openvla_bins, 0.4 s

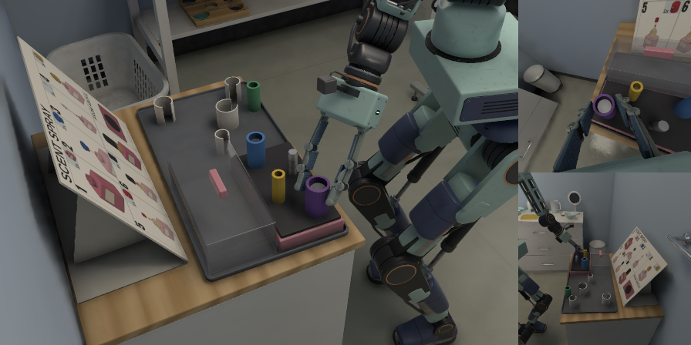R 102 23 991, -34 92 19, -81 -39 44, 49. Camera 803, -3 -72 -69

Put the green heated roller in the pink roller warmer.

127 101 102 128 128 128 91
